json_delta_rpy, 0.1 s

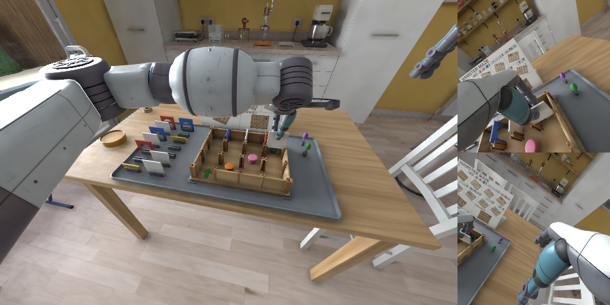R 693 -350 368, 0 0 -100, 100 0 0, 119, tips 21 -14 152, 30 130 154, 6 130 155. L 765 -62 143, 7 0 -100, -100 -2 -7, 0, tips 21 -47 153, 30 -66 155, 6 -67 155. Base. Head 12 42. Camera 262 17 477, 73 15 -67, 21 -98 0

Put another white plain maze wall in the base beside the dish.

{"left": {"position": {"x": -0.1, "y": 0.0, "z": -6.9}}}
